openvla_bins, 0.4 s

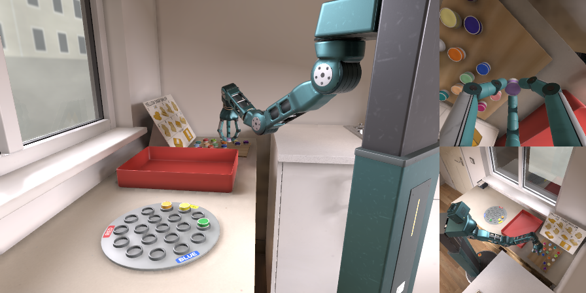R 45 -43 1377, 0 96 28, 1 28 -96, 25, tips 0 -21 152, 18 10 152, -18 10 152. Base. Camera 1239, -1 -96 -27

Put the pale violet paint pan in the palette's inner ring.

95 125 61 129 102 120 17 128 130 127 125 126 126 131 126 126 128 128 128
